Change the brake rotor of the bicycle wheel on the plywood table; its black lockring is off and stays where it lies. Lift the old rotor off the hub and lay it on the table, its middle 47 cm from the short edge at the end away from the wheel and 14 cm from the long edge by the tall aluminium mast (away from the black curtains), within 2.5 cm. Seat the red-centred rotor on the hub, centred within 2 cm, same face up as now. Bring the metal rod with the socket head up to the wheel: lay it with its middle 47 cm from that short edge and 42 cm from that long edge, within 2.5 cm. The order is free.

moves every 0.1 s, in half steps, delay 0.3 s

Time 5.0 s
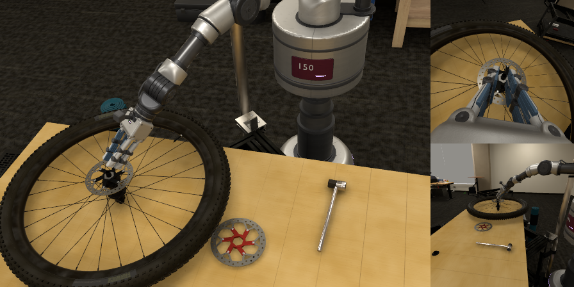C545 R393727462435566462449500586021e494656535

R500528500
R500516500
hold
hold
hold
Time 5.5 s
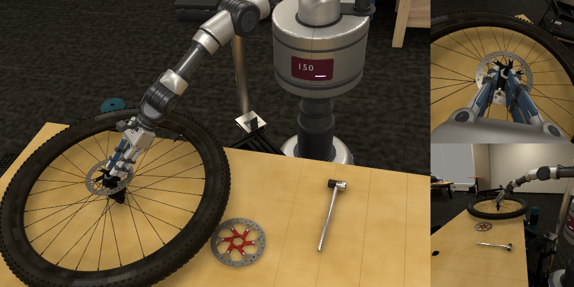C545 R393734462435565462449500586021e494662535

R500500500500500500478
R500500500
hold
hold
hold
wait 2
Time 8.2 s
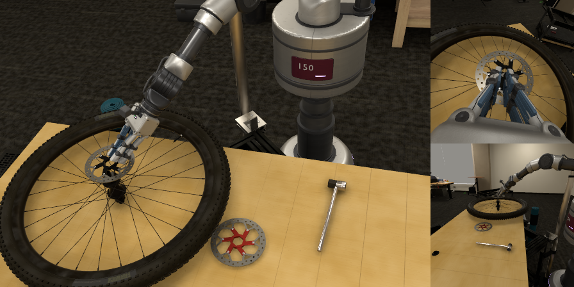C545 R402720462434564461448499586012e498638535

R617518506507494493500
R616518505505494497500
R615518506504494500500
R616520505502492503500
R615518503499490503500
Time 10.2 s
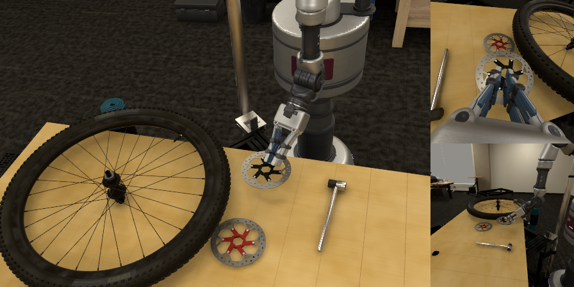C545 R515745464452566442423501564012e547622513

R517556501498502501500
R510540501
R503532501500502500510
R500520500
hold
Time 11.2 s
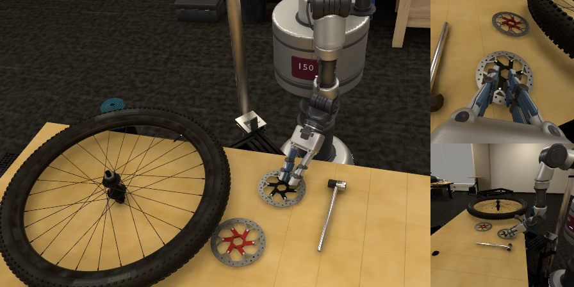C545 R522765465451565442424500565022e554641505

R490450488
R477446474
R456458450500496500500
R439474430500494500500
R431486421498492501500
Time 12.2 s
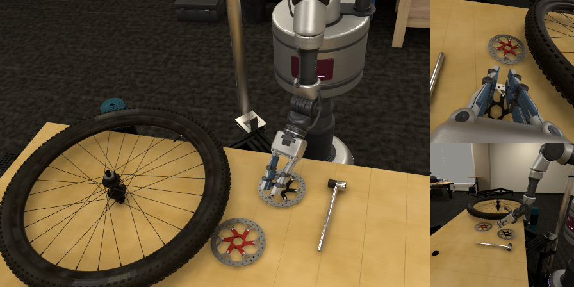C545 R504752444454565439420500560022e541633510

R438500428498492501500
R445508435498494501500
R464518454
R480524475
R495518492
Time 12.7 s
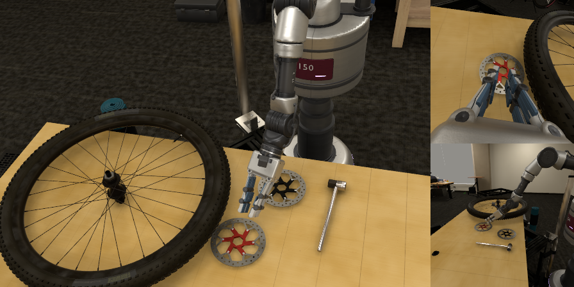C545 R487751425457565437417500556022e532643510

R499508498
hold
hold
hold
hold
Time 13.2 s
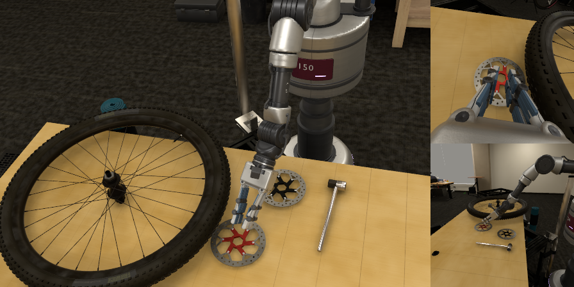C545 R484755422458564436417500555022e530649510

R501510494503498498500
R502520492507496496500
R500528493
R501530497
R502534499
R502534499
R500526500
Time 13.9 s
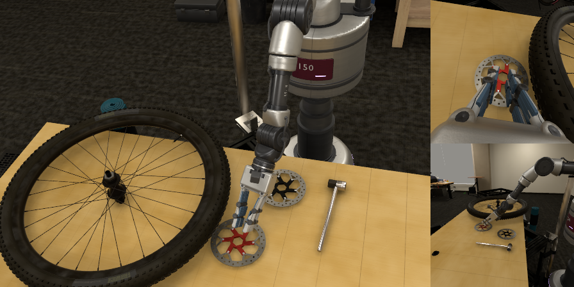C545 R485759420460567438416500554022e530653509

R500514500
R500506500
hold
hold
R500504500502500499490
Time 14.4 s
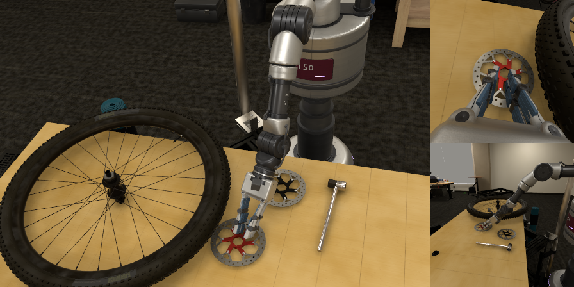C545 R485765420460567437416500554022e530659509

R500504500502500499490
R501504502500500500490
R499504503500500500481
hold
hold
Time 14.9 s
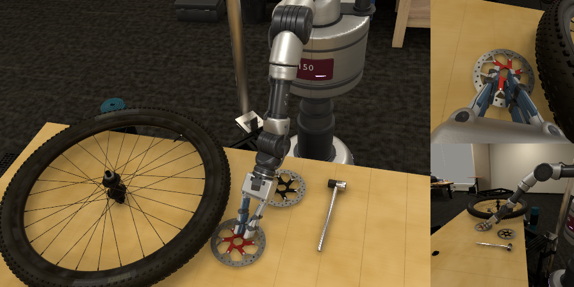C545 R485765420460567437416500554013e530659509

hold
hold
R500502500
R508494497
R521482492
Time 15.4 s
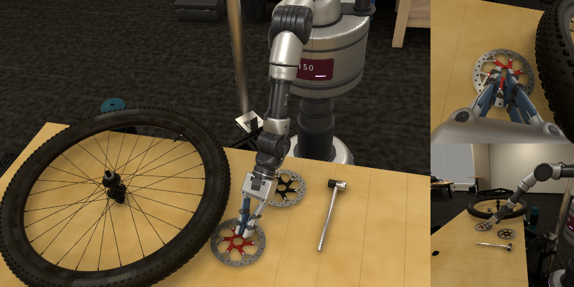C545 R485765420460567437416500554012e530659509

R538466481
R551456475
R549444476
R536438482
R520434490
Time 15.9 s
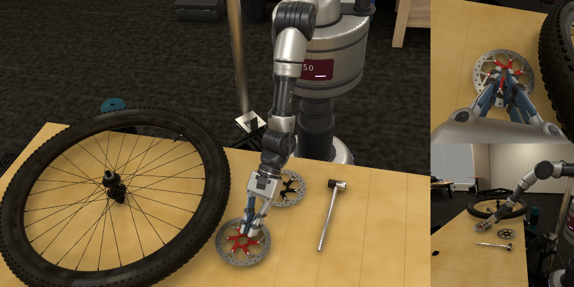C545 R491759417460567438416500554012e534654508

R507440496
R501462497
R500484500
hold
hold
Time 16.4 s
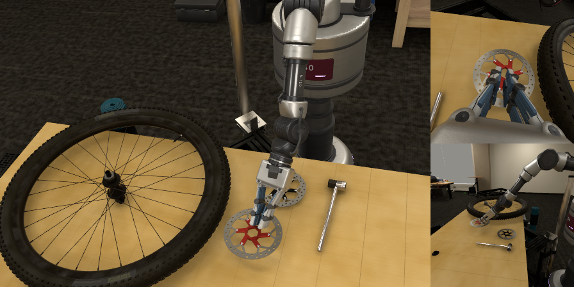C545 R496745415460567438416500554012e538642508

hold
R494484502
R484466505
R461450517
R438446529
R417456541497508502500
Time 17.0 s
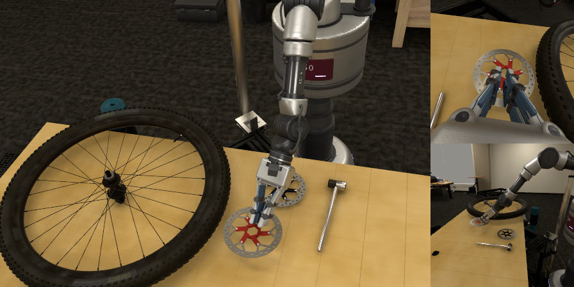C545 R496743415460567438416500554012e538639509

R406468545493518504500
R401478549492520505500
R398480548494518506500
R396482549494516506500
R398484548494516506500
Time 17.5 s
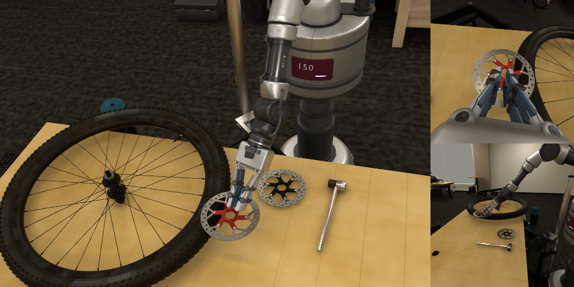C545 R478733424455565439420500560012e528631515

R398484548493514504500
R398484548493514504500
R397482551493516504500
R399482550496516505500
R399482550496516505500
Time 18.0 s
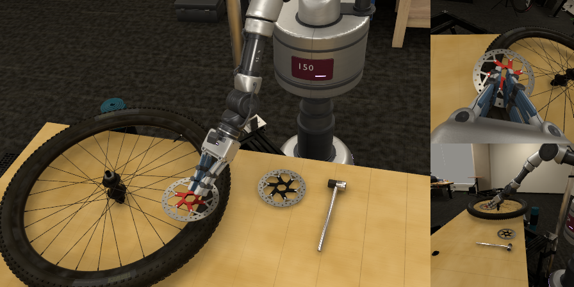C545 R452729436444560442428501570012e517631522

R398484548494514506500
R396484549493516504500
R399484550493516504500
R401480549493514504500
R401484549494514506500
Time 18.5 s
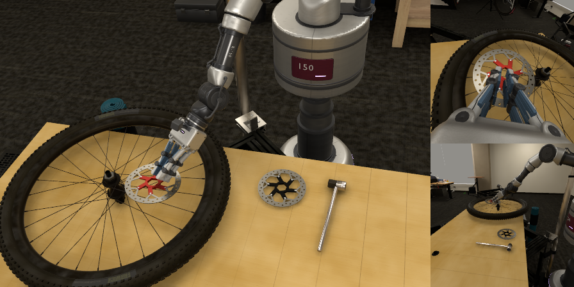C545 R426724448435555448438502579012e506634528

R404490546494514506500
R417500541496514505500
R444512528
R469522515
R489520505
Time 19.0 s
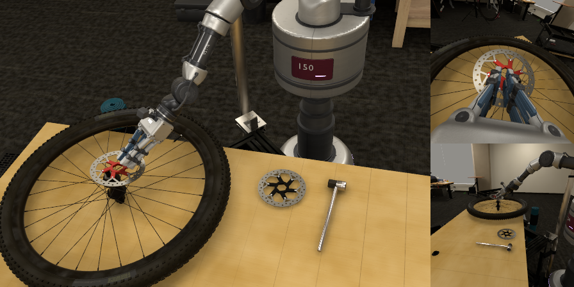C545 R401721460427550454448504586012e497642535

hold
hold
hold
R500498500
R500502500
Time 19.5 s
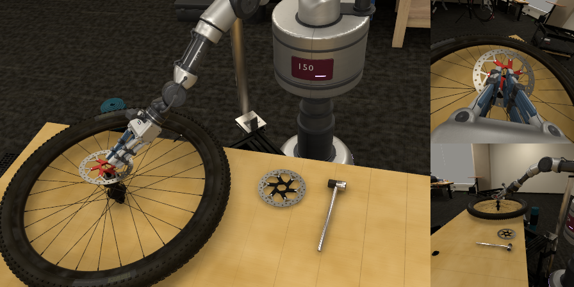C545 R395725463425549455451504587012e495647535

R499520503502496499500
R499540503502494499500
R498542501502496499500
R500530500
R502516499
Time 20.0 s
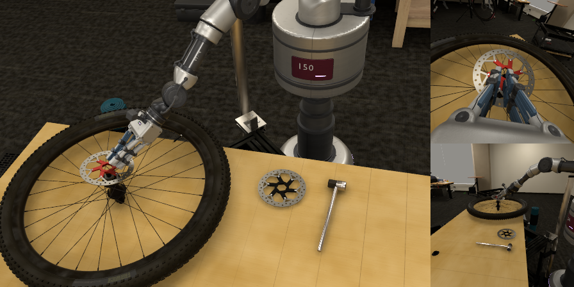C545 R395728464427550454449503586012e494650536

R501512502
R495506496
R492502495
R491502496
R493502500
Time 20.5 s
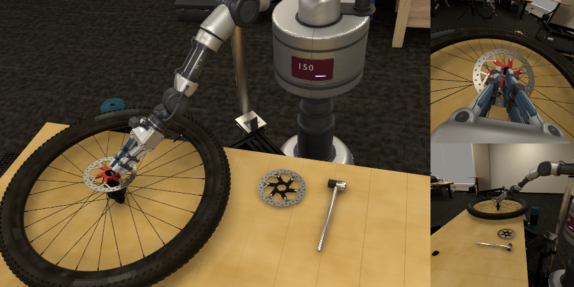C545 R394733464427550454448503586012e494655536

R491500501501500497500
R492500503502500496500
R492500503505500497500
R494500502505500497500
R493500500505500497500
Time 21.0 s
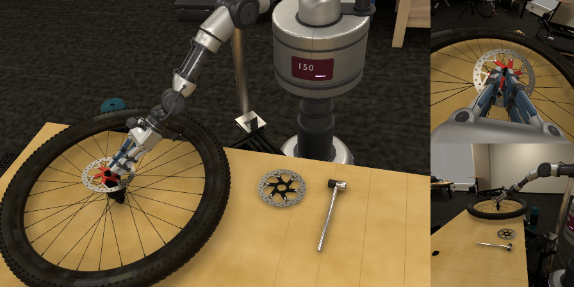C545 R393733463428552454448503585012e494656536

R494500499504500495500
R494498499505502497500
R494498499505502497500
R493498497505502497500
R493500497504500495500
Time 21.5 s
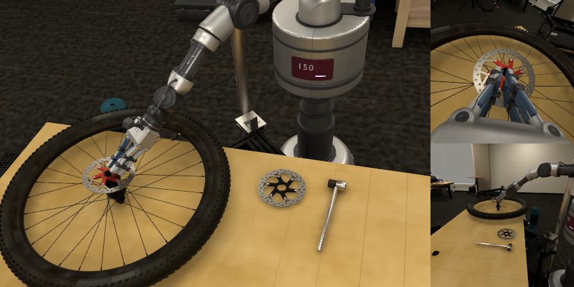C545 R393733463430557456448502585012e493656536

R493498497506500494500
R493498497507500493500
R492498498511502491500
R495500496510500489500
R498504497
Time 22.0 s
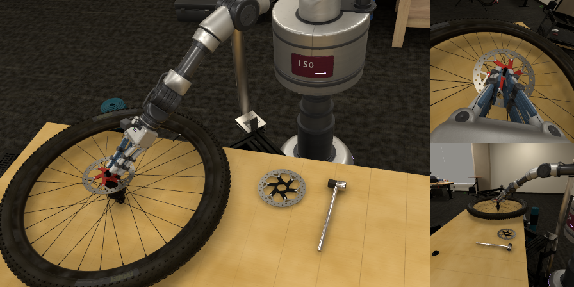C545 R393733463433562459448501586012e494658536

R499508498
R500506500500500500500
R500502500
hold
hold
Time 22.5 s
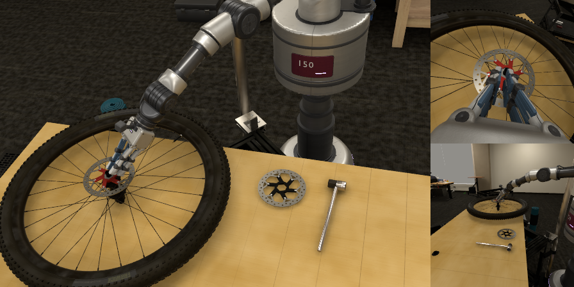C545 R392734462436567462448500586012e494664536

R500500500500500500510
hold
hold
hold
R500490500
R500474500
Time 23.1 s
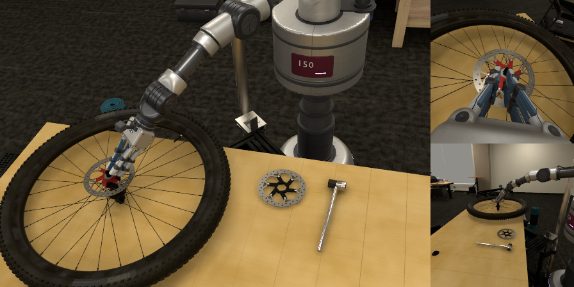C545 R392734462436567462448500586021e494664536

R511462498501500502514
R536468496503500505500
R567482491504496502500
R596500484505490497500
R613510483505486492500
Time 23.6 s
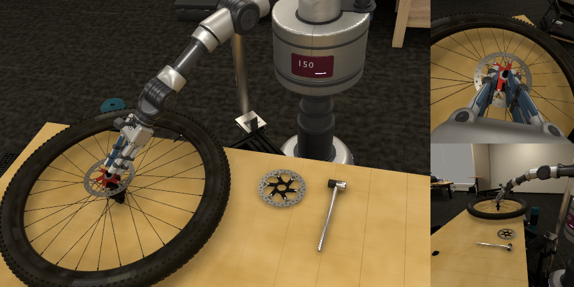C545 R394729462436566462449499586024e495653535

R621514485505484490500
R622514487505486490500
R617514487506488491500
R617516487507490496500
R617516487506490498500
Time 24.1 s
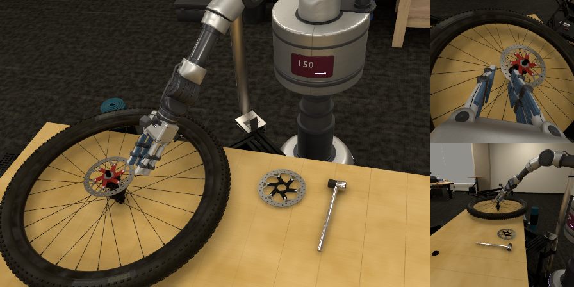C545 R418729458442570459440498580036e503633531

R617514487504490500500
R616514486501488502500
R615514484499488503500
R617514483498486504500
R617512483495484503500
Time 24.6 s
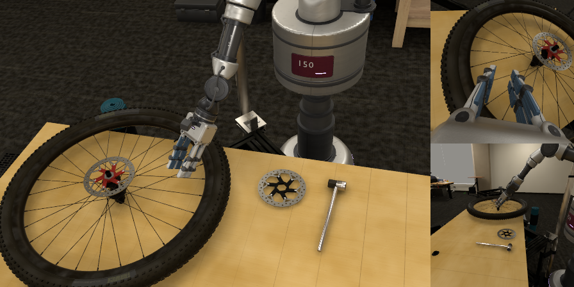C545 R448732455448574457433496574036e515622525

R614512482493484500500
R614514482494484499500
R614514482494482499500
R619514482494482499500
R617512483495482496500
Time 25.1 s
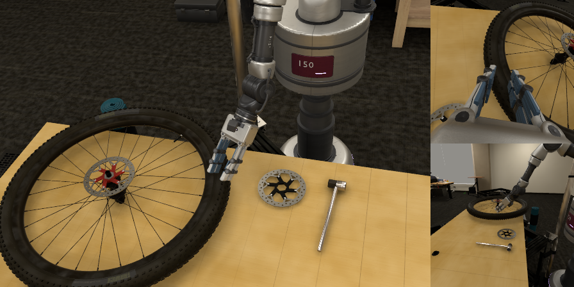C545 R477735451452570448424497565036e528618520

R617512483498484497500
R617512483498484497500
R617514483499484498500
R615514484499484498500
R615514484499484498500
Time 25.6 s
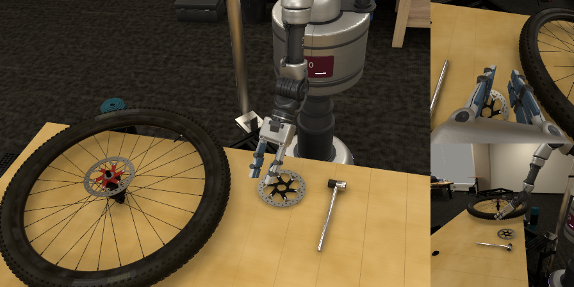C545 R507738446461569439415500553036e542618515

R615516484500484500500
R609526486500486500500
R599542488502488499500
R575550491
R545548493
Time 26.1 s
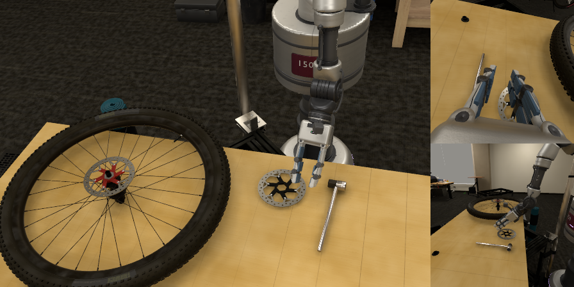C545 R536742442470569434409501541036e559621511

R521534496500502500500
R507518500
hold
hold
hold
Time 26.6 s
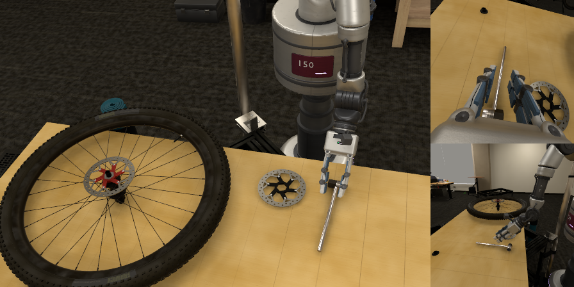C545 R550752440472569433408501539036e567630507

R499520498501496502494
R499538498
R498550501501496502500
R500546500500498500500
R501536502
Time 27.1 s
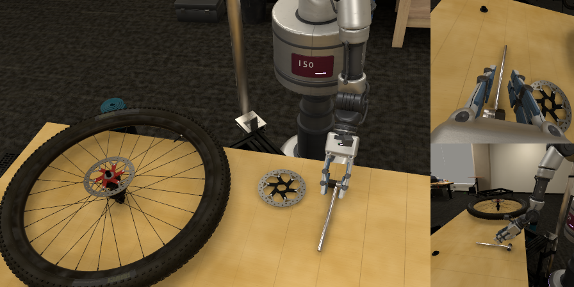C545 R550755440473569433407500537034e566633506

R500522500
R500510500
hold
hold
R500500500500500500470
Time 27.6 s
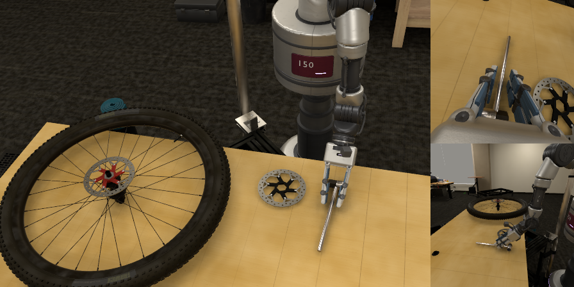C545 R550764440474569433407500536030e566640504

hold
hold
hold
hold
hold
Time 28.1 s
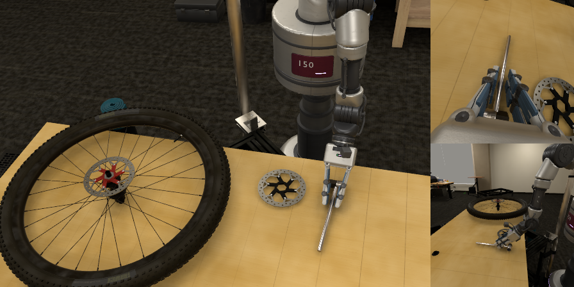C545 R550764440474569433407500536015e566640504

hold
hold
R500494500
R500484500
R500466500
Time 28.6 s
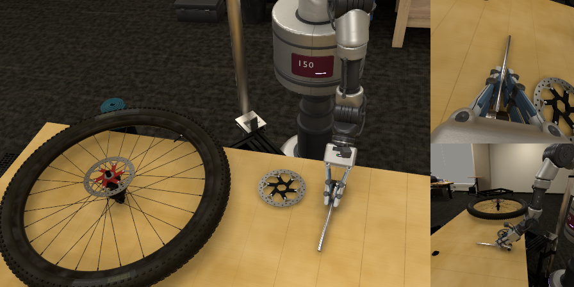C545 R550764440474569433407500536012e566640504

R500452500
R500448500
R500458500
R500472500
R500488500
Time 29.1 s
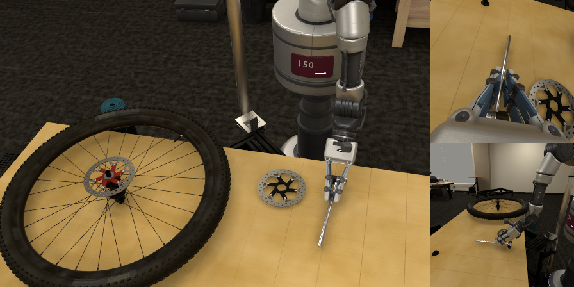C545 R550757440474570433407500536012e566633506

hold
hold
R501498502
R497498499
R486496490504502502500
R466496476509506504500
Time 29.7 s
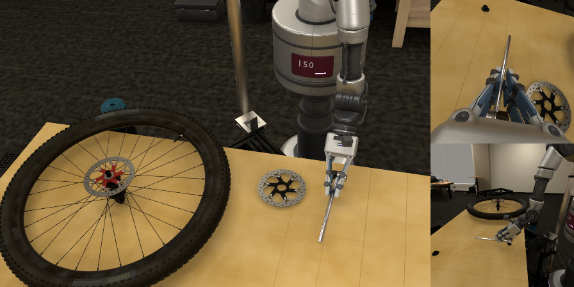C545 R550753440474569433407500536012e566630507

R443494458508508505500
R423494445504510502500
R410494436503510501500
R405490432501510502500
R404490430500510500500
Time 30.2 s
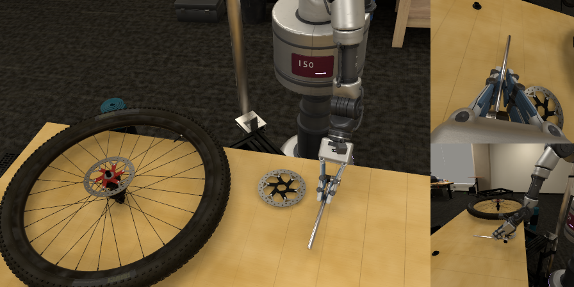C545 R540753433469572438409496541012e561632507

R404490430497508499500
R403492429494506499500
R405498432493506500500
R412512435490504499500
R423530442488502500500
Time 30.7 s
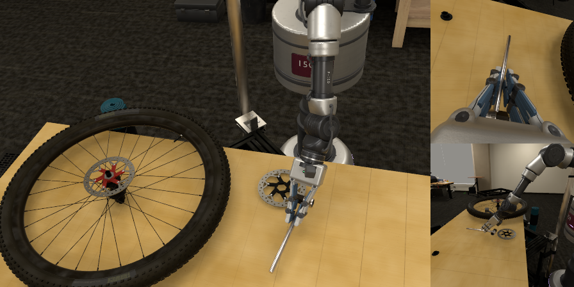C545 R515752415465573441412496548012e547642505

R448544459
R473548477497498499500
R493542488
R498534497
R500520500
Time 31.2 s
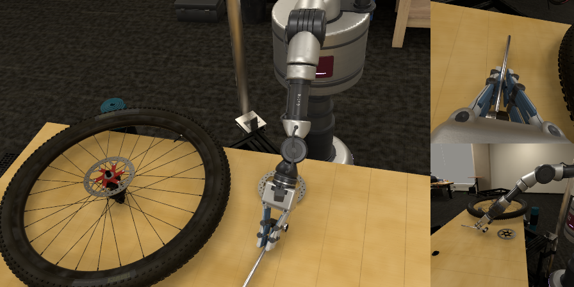C545 R499760403464569437413500550012e539664506

hold
hold
hold
R500502500500500500518
hold
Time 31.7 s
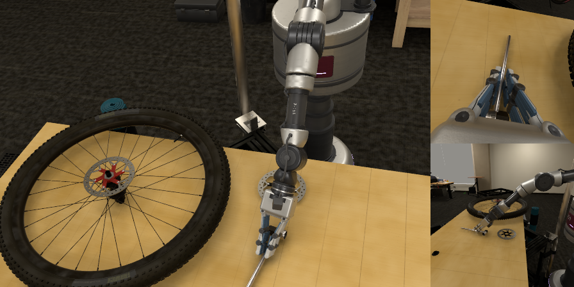C545 R498764403465569437413500549012e539671507

hold
hold
hold
hold
R500490500
R500472500
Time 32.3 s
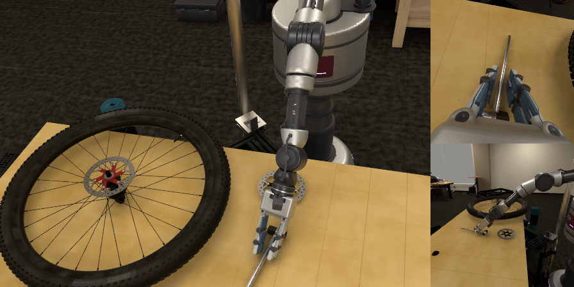C545 R498764403465569437413500549030e539671507

R502446503
R505426516
R511412529502500499540
R514406541502500499540
R515416543501500502540
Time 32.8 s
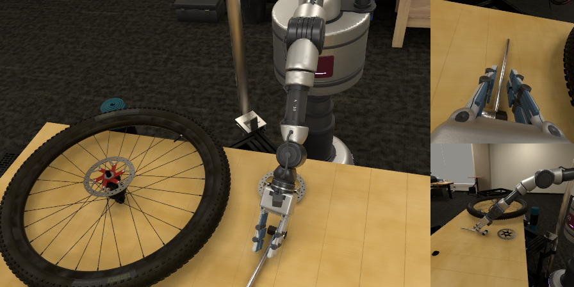C545 R499757403465569437413500549030e539659506

R511440536501500502540
R508466524502500499540
R502486511502502499540
R500496504500502500540
R501502502500500500540
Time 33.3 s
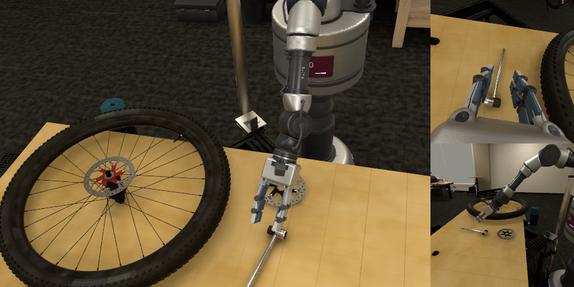C545 R502738411465569437413500549055e540635509

R500500500500500500540
R498500501500500500534
hold
hold
hold
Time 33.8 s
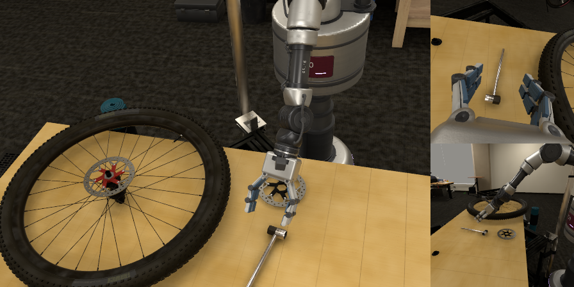C545 R502737412464569437413500549099e540634509

hold
hold
hold
hold
hold
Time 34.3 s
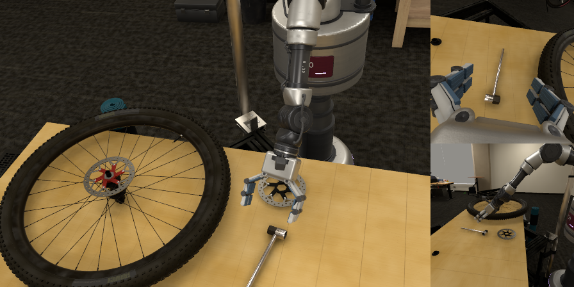C545 R502737412464569437413500549120e540634509

hold
hold
hold
hold
hold
